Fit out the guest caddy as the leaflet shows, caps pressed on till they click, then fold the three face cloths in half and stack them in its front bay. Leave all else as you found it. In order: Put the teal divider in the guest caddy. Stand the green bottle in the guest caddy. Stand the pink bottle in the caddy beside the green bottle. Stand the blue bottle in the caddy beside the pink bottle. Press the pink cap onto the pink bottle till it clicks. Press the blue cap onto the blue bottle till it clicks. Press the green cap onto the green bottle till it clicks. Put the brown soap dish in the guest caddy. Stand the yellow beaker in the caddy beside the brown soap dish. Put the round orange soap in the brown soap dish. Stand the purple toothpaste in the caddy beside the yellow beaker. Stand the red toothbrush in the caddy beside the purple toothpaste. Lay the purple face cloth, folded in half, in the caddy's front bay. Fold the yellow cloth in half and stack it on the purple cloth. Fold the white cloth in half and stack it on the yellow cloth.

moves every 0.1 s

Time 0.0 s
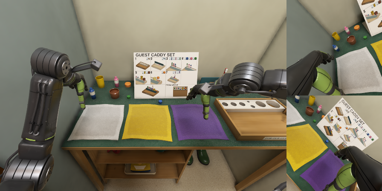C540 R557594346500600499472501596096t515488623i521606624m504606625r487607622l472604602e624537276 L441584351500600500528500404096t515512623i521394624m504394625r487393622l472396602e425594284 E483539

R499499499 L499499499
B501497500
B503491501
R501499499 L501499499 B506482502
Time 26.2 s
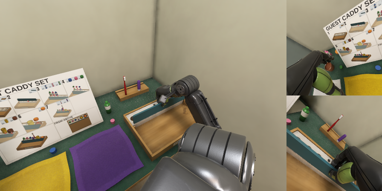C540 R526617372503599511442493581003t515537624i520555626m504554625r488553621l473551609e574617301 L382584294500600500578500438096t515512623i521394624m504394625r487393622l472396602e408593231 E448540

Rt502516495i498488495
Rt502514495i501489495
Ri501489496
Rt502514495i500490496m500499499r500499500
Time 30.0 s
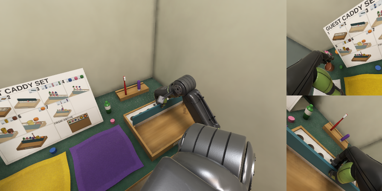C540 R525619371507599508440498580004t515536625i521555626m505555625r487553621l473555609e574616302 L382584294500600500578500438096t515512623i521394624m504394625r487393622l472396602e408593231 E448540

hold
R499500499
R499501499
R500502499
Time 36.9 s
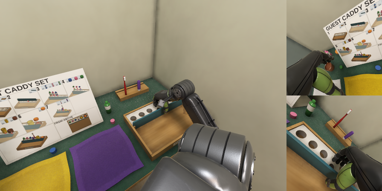C540 R525624371507600506439499580050t515514625i521579626m504580626r488579621l472582609e574617300 L382584294499600500578500438096t515512623i521394624m504394625r487393622l472396602e407593231 E448540

R500479499
R500483499
R500491499
hold
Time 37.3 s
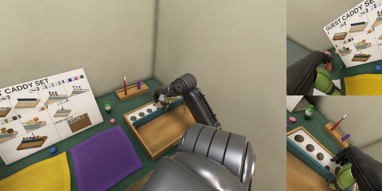C540 R525618371507600506439499579050t515514625i521579626m504580626r488579621l472582609e575615304 L382584294499600500578500438096t515512623i521394624m504394625r487393622l472396602e408593231 E448540

hold
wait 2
R497496498
R493492499
R486485500
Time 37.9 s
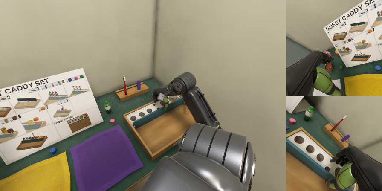C540 R524618371507600506439499580050t515514625i521579626m504580626r488579621l472582609e574614305 L382584294499600500578500438096t515512623i521394624m504394625r487393622l472396602e407593231 E448540

R479480501
R472479501
R467481502500499500500
R463485502499499501500
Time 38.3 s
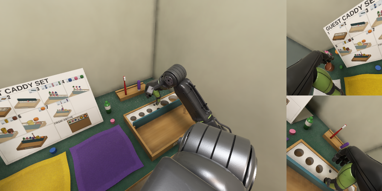C540 R512609373507600506439500579050t515514625i521579626m504580626r488579621l472582609e571609318 L382584294499600500578500438096t515512623i521394624m504394625r487393622l472396602e408593231 E448540

R461490502499499502500
R461494502499498502500
R461496502499498502500
R461497503499499503500
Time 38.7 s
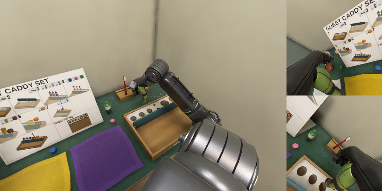C540 R495607374505600504437500578050t515514625i521579626m504580626r488579621l472582609e563604329 L382584294499600500578500438096t515512623i521394624m504394625r487393622l472396602e408593231 E448540

R460497503499499503500
R460497502499498502500
R460497502499498502500
R461498502499499503500
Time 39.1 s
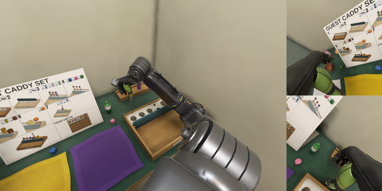C540 R478607376503600502436500577050t515514625i521579626m504580626r488579621l472582609e551601336 L382584294499600500578500438096t515512623i521394624m504394625r487393622l472396602e408593230 E448540

R462498502499499503500
R466499502499499502500
R470499502
R473501502
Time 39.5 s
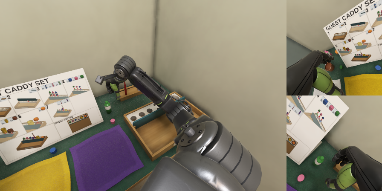C540 R463607377501600500435500576050t515514625i521579626m504580626r488579621l472582609e538601339 L382584294499600500578500438096t515512623i521394624m504394625r487393622l472396602e408593230 E448540

R474503503
R477506503
R481509503
R487512502
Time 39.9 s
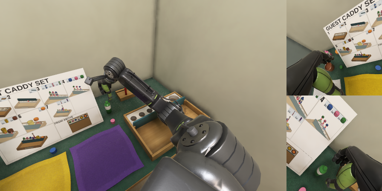C540 R454610379501600500435500576050t515514625i521579626m504580626r488579621l472582609e530602339 L382584294499600500578500438096t515512623i521394624m504394625r487393622l472396602e408593230 E448540

R492514500
R496512499
R499509499
R500505499
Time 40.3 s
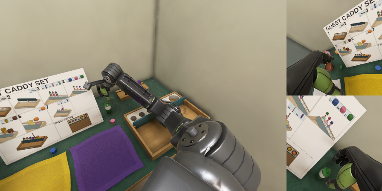C540 R451616380500600500435500576050t515514625i521579626m504580626r488579621l472582609e529604338 L383584294499600500578500438096t515512623i521394624m504394625r487393622l472396602e408593231 E448540

hold
hold
hold
R501502498t500503500i500499500m500499500r500497500l500496500
R501505498t500507499i500496499m500498499
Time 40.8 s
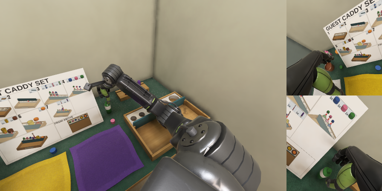C540 R451617380500600500435500576050t515515625i521579626m504580626r488579621l472581609e530604337 L383584294500600500578500438096t515512623i521394624m504394625r487393622l472396602e408593231 E448540

R500508499t500502500i500499500m500499500r500497500
R500511500t500506499i500496499m500497499
R500513499t500501500i500499500m499500500
R500512499t500506499i500496500m500498500
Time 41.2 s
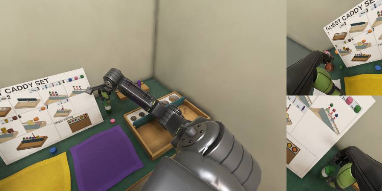C540 R451622380500600500435500576041t515520624i521575625m504577625r488576622l472578609e531606336 L382584294500600500578500438096t515512623i521394624m504394625r487393622l472396602e408593231 E448540

R500512499t500500501i500500501m500500501
R500511499t500497500m500498500
R500509498
R500507498
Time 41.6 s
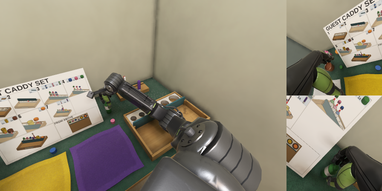C540 R451627380500600500435500576042t515519624i521575626m504576625r488576622l472578609e532608335 L382584294500600500578500438096t515512623i521394624m504394625r487393622l472396602e408593231 E448540

R500503499t500499500
hold
hold
Rt500504500i500493499m500496500r500495500l500495500
hold
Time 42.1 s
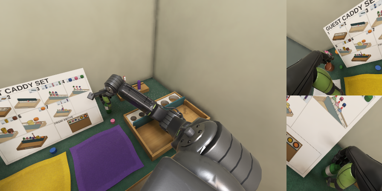C540 R451628380500600500435500576041t515519624i521574626m504575625r488575622l472577609e532608334 L382584294500600500578500438096t515512623i521394624m504394625r487393622l472396602e408593231 E448540

Rt500504500m500496500r500495500l500495500
Rt500504500i500496500m500496500r500495500l500495500
Ri500497500m500496500r500495500l500495500
Rt500503500i500497500m500496500r500495500l500495500
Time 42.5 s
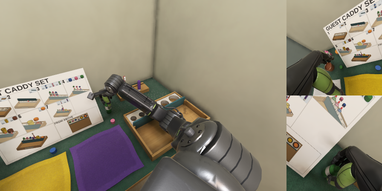C540 R451628380500600500435500576030t515523624i521567625m504569625r488568622l472570609e532608334 L382584294500600500578500438096t515512623i521394624m504394625r487393622l472396602e408593231 E448540

Rt500503500i500496500m500496500r500495500l500495500
Rt500501500m500496500r500495500l500495500
Ri500501500m500501500r500497500l500497500
Rt500506499i500499500m500500499
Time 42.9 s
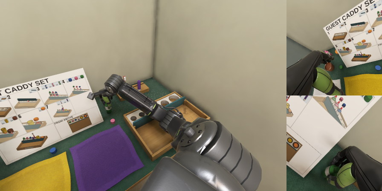C540 R451628380500600500435500576028t515523624i521565625m504567625r488563622l472564609e532608334 L382584294499600500578500438096t515512623i521394624m504394625r487393622l472396602e408593231 E448540

Rt501512497i500497499m500499499
Rt501513497i500494498m500497499
Rt501511498m500496499
Rt500510498i500492498m500494499r500499500l500499500
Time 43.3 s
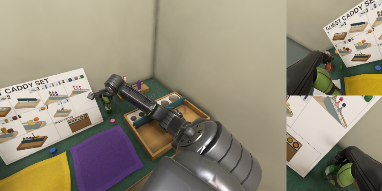C540 R451628380500600500435500576025t516527624i521566625m504568625r488562622l472564609e532608334 L382584294500600500578500438096t515512623i521394624m504394625r487393622l472396602e408593231 E448540

hold
hold
hold
R500494499
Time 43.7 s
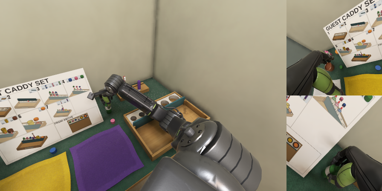C540 R451628380500600500435500576025t515526624i521565625m504567625r488561621l472563609e532608334 L382584294500600500578500438096t515512623i521394624m504394625r487393622l472396602e408593231 E448540

R500488498
R500479498
R501473498
R503470498
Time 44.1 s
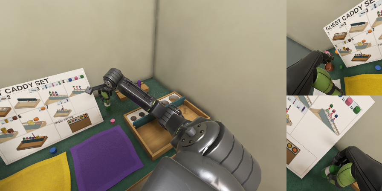C540 R451619380500600500435500576025t515526624i521565625m504567625r488561621l472563609e530606336 L382584294500600500578500438096t515512623i521394624m504394625r487393622l472396602e408593231 E448540

R506471496499499500500
R513476493500496500500
R520482489500492500500
R526490485500490500500
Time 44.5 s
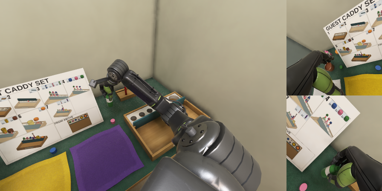C540 R458610377500600500429500571025t515526624i521565625m504567625r488561621l472563609e534602339 L383584294500600500578500438096t515512623i521394624m504394625r487393622l472396602e408593231 E448540

R529495483500490500500
R531498482500490499500
R531499482500490499500
R530499483500490500500e531502489
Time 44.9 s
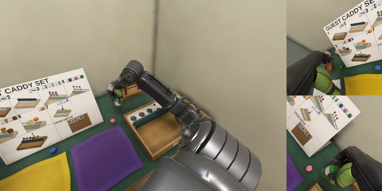C540 R471610369500600501420500560025t515526624i521565625m504567625r488561621l472563609e548603336 L382584294500600500578500438096t515512623i521394624m504394625r487393622l472396602e408593231 E448540

R530500483500490500500
R530500483500490500500
R530500483500490499500
R528501485500491499500
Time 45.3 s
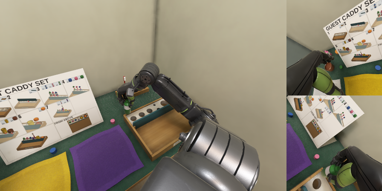C540 R483610363500600501412500547025t515526624i521565625m504567625r488561621l472563609e561604330 L382584294500600500578500438096t515512623i521394624m504394625r487393622l472396602e408593230 E448540

R523504487499492500500
R515508491499495500500
R507512494
R503512497
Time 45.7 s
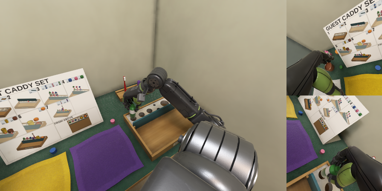C540 R488614360499600500409500541025t515526624i521565625m504567625r488561621l472563609e567606324 L382584294500600500578500438096t515512623i521394624m504394625r487393622l472396602e408593231 E448540

R501509499
R500504499
R500501499
hold
hold
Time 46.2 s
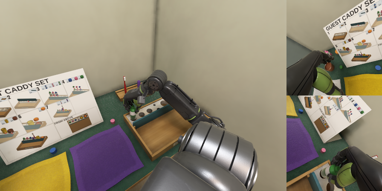C540 R489617360500600500409500542025t515526624i521565625m504567625r488561621l472563609e568608322 L382584294499600500578500438096t515512623i521394624m504394625r487393622l472396602e408593231 E448540

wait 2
R500499498500500499500
hold
R500500499501500499500
R500500499501500499500
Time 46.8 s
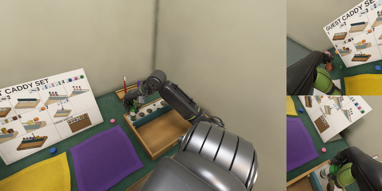C540 R489617360501600500409501542025t515526624i521565625m504567625r488561621l472563609e568607322 L382584294499600500578500438096t515512623i521394624m504394625r487393622l472396602e408593231 E448540

R500500499500500498500
hold
R500500499501500499500
hold
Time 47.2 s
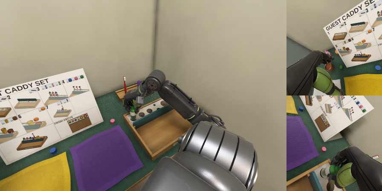C540 R489618360503600500409503542025t515526624i521565625m504567625r488561621l472563609e568607323 L382584294500600500578500438096t515512623i521394624m504394625r487393622l472396602e408593230 E448540

R500501498
R500503499
R500505499
R500505499500500499500
